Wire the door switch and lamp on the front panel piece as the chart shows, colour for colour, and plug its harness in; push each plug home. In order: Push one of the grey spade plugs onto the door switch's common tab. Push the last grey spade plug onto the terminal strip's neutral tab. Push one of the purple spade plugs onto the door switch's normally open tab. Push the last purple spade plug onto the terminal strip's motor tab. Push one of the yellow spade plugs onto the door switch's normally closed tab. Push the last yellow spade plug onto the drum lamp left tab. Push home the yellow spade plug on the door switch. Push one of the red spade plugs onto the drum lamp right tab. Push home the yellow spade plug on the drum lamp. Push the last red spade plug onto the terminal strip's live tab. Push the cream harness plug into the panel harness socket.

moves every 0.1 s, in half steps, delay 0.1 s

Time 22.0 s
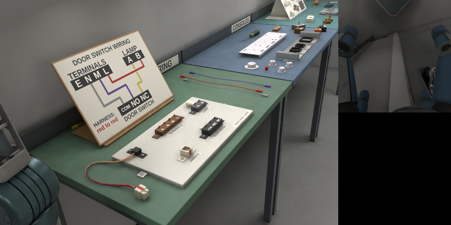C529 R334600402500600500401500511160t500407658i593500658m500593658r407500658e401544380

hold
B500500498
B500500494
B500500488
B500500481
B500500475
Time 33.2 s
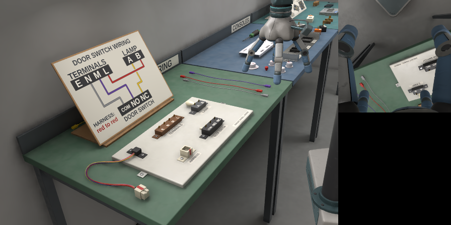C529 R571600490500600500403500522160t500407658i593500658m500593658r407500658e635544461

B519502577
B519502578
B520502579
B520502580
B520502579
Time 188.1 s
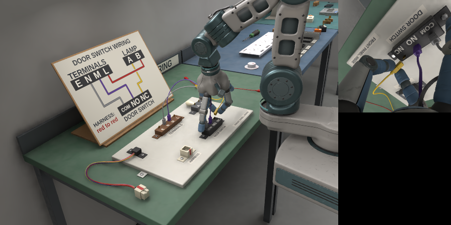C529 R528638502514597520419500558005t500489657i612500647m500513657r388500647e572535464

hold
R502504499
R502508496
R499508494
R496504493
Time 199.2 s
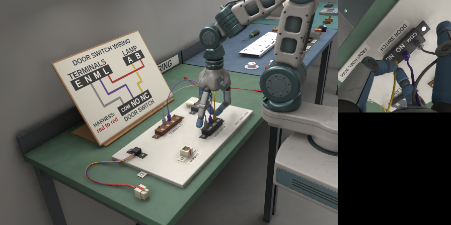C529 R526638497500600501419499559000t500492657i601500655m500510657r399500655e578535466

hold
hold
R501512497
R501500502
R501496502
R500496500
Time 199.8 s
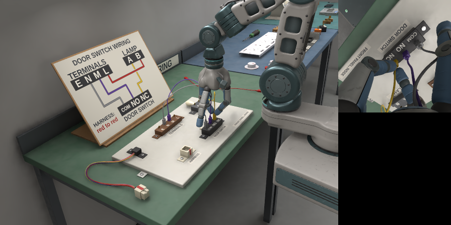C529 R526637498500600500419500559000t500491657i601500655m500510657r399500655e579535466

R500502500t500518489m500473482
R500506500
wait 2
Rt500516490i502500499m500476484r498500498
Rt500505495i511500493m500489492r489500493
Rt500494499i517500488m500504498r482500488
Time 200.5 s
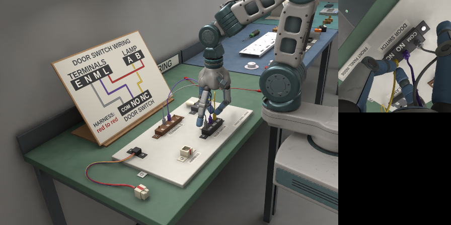C529 R526637498500600500419500559000t500491657i601500655m500510657r399500655e579535466

Rt500490501i515500489m500510501r480500486
Rt500489502i514500490m500511501
Ri509500493m500508502r492500493
Rt500498500i506500495m500503500
hold
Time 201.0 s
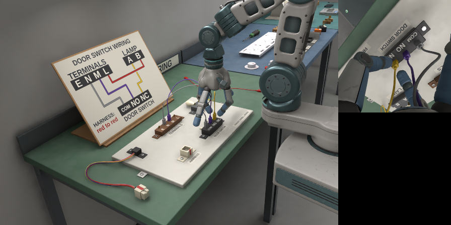C529 R526637498500600500419500559021t500480658i621500640m500520657r378500640e578535466

Rt500501500
hold
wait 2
R504490502
R507478508
R514460515500498500500
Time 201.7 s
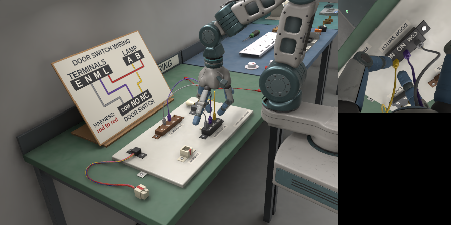C529 R526636498500600500419500559021t500480658i624500638m500520657r376500638e579535466

R521444523500496500500
R533426531500492500500
R543412537500488500500
R551402542499486498500
R553398545499490498500
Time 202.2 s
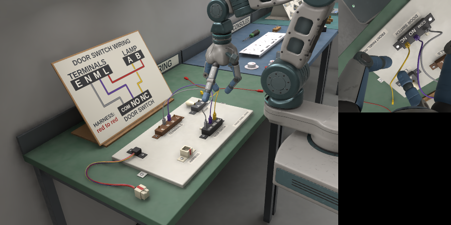C529 R536614507500600500414500552021t500480658i624500638m500520657r376500638e591538462

R545402559499504498500
R533416574501516497500
R499458594501518497500
R466500610501514497500
R448524618502510496500
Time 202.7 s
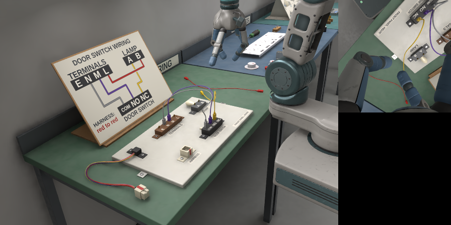C529 R541598525501600500419501558021t500480658i624500638m500520657r376500638e589536468

R444528620503508498500
R446528619504506500500
R446530619504506500500
R447538617504506500500
R451550605504510500500
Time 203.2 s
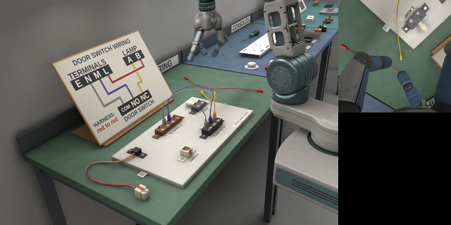C529 R525606559503600501423502564021t500480658i624500638m500520657r376500638e566540500

R468564571504528500500
R485572533504550500500
R495554510504576500500
R498532504503596501500
R498518501501604502500
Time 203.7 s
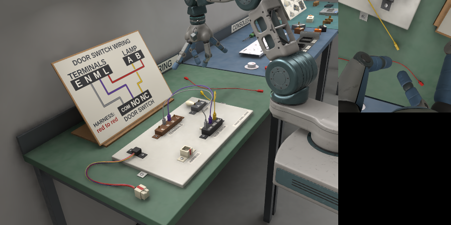C529 R521619568504600501458501591021t500480658i624500638m500520657r376500638e559546508

R500514500500606500500
R500512500500606500500
R500514500500604500500
R501512502500604500500
R501514502500604500500
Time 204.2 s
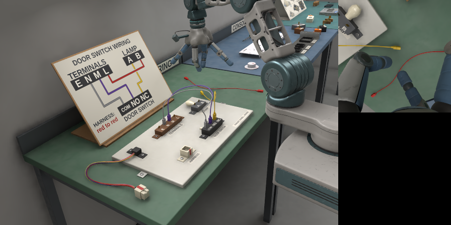C529 R521623568503600497559501580021t500480658i624500638m500520657r376500638e555548509

R500520500500600500500
R500530500501592502500
R502550499501564502500
R502570499500534500500
R500570500500516500500
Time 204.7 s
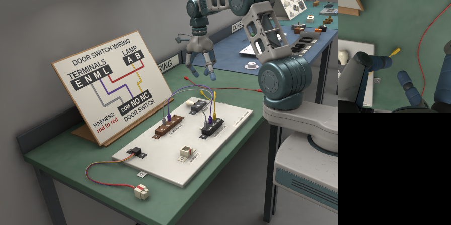C529 R521632568500600495596501527021t500480658i624500638m500520657r376500638e554549509

R500556500502510499500
R500536500502506499500
R500522500500504500500
R500512500
hold
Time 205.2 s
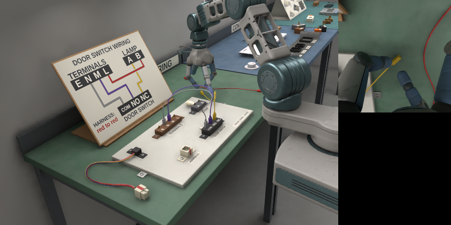C529 R521643568501600495598500519021t500480658i624500638m500520657r376500638e552553512

hold
R500498500
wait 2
R502508499
R501518497500502500500
R501528497
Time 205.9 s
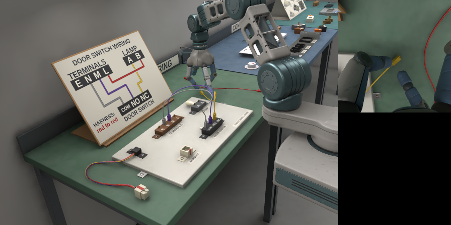C529 R521645568500600495598500519021t500480658i624500638m500520657r376500638e552553512

R501532497500502500500
R501526497
R501516497
R500508500
hold
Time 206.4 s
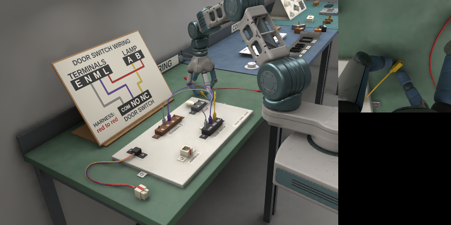C529 R521651567500600496598501518020t500481657i624500638m500520657r376500638e551554513

hold
Rt500505500m500496500
hold
hold
Rt500504500m500496500
Rt500504500
